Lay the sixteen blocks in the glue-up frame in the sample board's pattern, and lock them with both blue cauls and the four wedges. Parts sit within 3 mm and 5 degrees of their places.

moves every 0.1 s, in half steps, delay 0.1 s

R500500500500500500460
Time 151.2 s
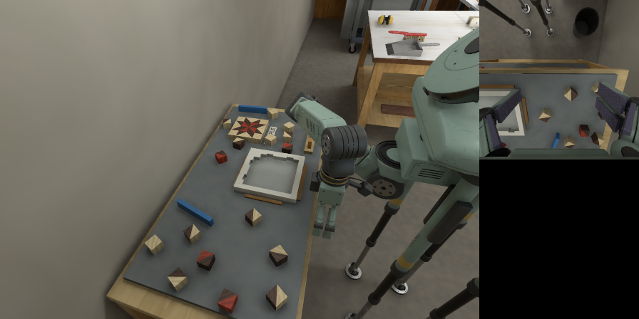C542 R545641349500600500468500405120e544613434

R499498507500500500460
R498496516500502500460
R492498544500504500460
R482500578500508500460
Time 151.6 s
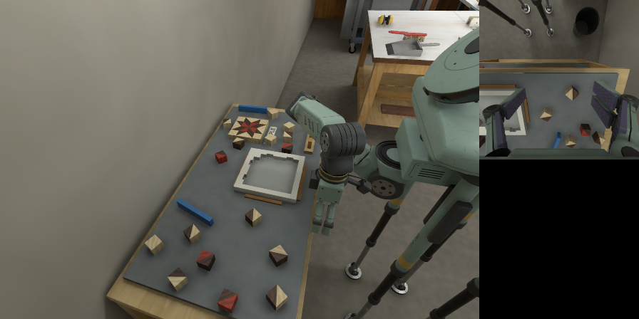C542 R544641352500600500467500406105e545613435

R477500609500510500460
R475500626500512500462e570526599
R475500635502512499500e606504604
R476498639502512499500e624492594
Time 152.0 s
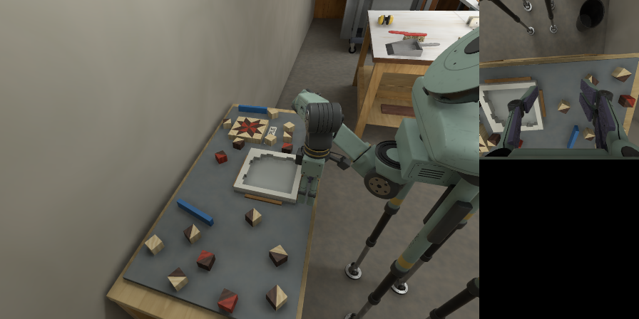C542 R539641375500600499460499408069e553620452

R477500636502512499500e623494575
R477500636502512499500e613500560
R476500639502512499500e611498546
R478498638503514501500e598500534
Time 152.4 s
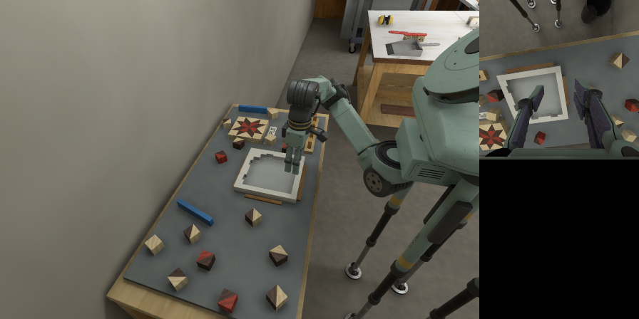C542 R534641404501600499452500412054e578620469

R481500635503514501500e589498522
R483504639503512501500e585490513
R483522639503512501500e574500513
R483546639503512501500e559522517
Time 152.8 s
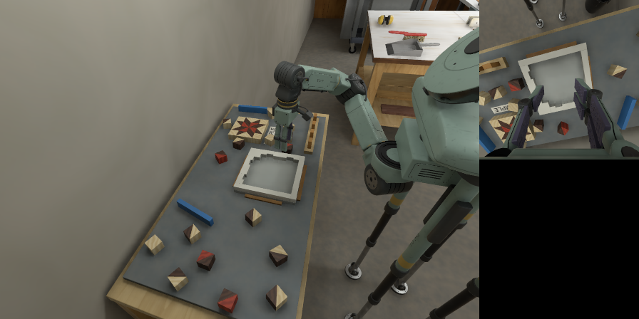C542 R530641433500600499444500417054e598619475

R483570639500512500500e555522514
R485582640502512499500e545530514
R488584636503514501500e529544518
R486588637503514501500e523538514
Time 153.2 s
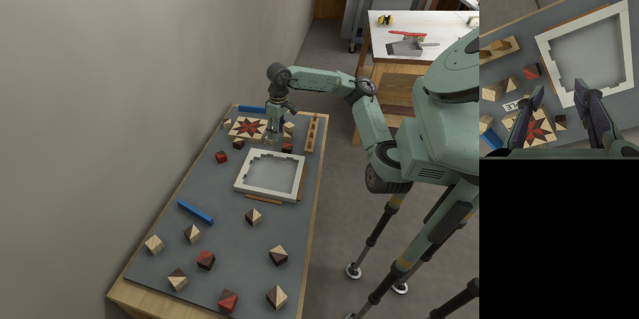C542 R527656462501600499437500423054e609624478

R488586630503512501500e517518506
R490584620503510501500
R494568593503508501500
R495546556
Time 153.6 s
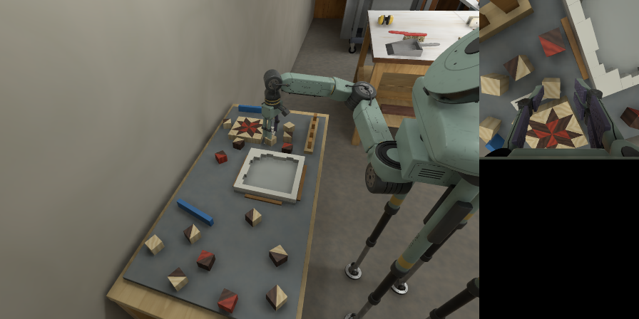C542 R525672486501600499431499428054e612631481

R496522521
R498508505
hold
hold
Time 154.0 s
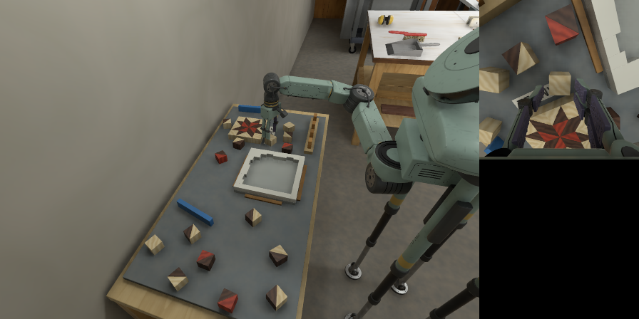C542 R524678493500600499430500429054e612635482

R498504501
R496518500501502502500
R495534498501502502496
R497532499
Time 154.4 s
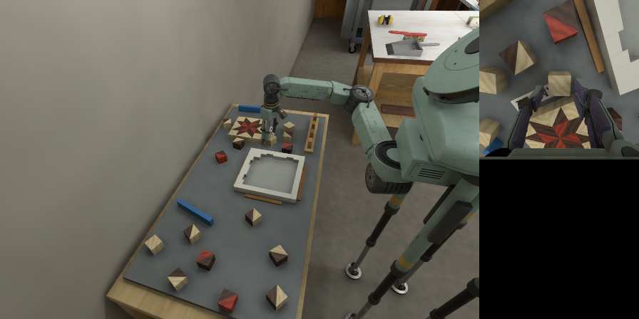C542 R524680494500600500429500429054e612635482

R500520500500500500479
hold
R500500500
hold
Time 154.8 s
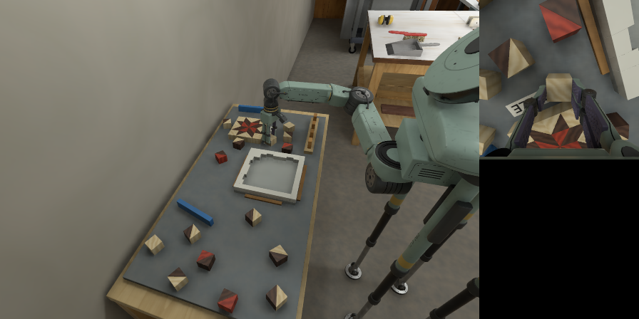C542 R524684493499600500429500430041e613638482

hold
hold
R500474489500504500500
R503446469500512500500
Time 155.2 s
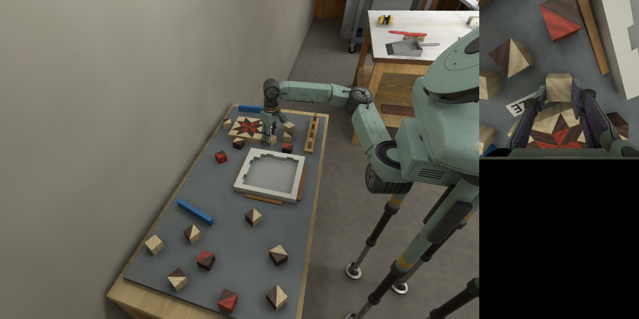C542 R524684493500600500429500430041e613638482

R507422431502528499500
R511416392500542500500
R512442364499552498500e508438477
R514478352497558499500e506446478
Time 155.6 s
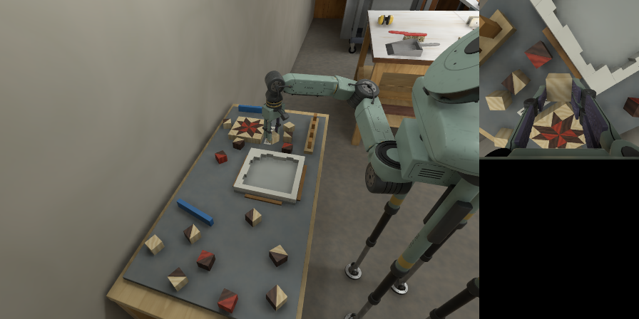C542 R525670480499600501417500444041e614628480

R512498348497560499500e492476490
R514502348497560499500e477490496
R514502348497560499500e462494498
R513504346498560501500e445500498
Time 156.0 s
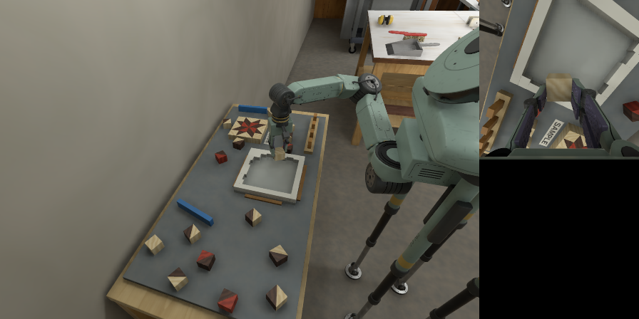C542 R528667449500600502401500484041e612621477

R512508357496556501500e432512502
R512510374496550500500e433502495
R508508413497534499500e452496493
R504506451497518499500e467500494
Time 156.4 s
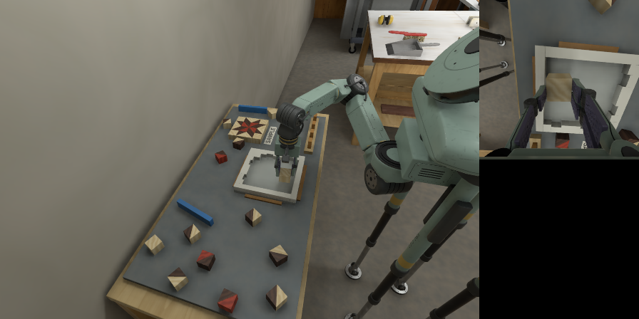C542 R531669419500600501403499524041e600620476

R503502480497508499500e485506500
hold
hold
hold
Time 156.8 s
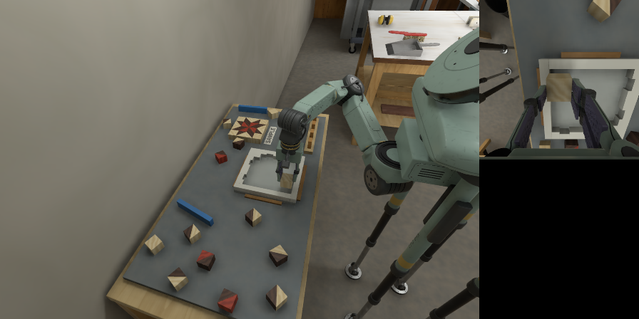C542 R532669412501600501406500533041e595620475

R497506499
R497514499499498503500
R499524498
R500534500
R500540500
